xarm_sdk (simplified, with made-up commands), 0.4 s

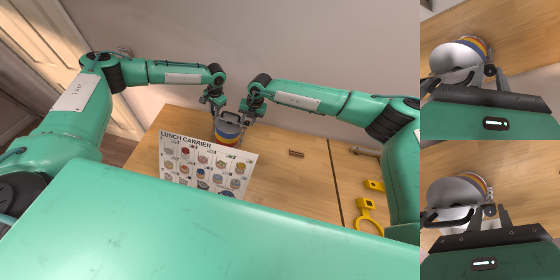R 610 -52 198, 0 0 -100, -9 -100 0, 36. L 633 124 199, -1 0 -100, 53 85 -1, 27. Base. Camera 125 17 739, 52 13 -84, 25 -97 0
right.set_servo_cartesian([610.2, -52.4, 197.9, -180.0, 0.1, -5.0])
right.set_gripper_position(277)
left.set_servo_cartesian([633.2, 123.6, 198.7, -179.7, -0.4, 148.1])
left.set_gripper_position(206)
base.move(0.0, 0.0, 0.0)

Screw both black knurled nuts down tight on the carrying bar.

right.set_servo_cartesian([610.2, -52.3, 197.6, -179.9, 0.2, 45.1])
left.set_servo_cartesian([634.2, 123.9, 198.5, -179.9, -0.3, 176.1])
left.set_gripper_position(322)
base.move(0.0, 0.1, 0.0)
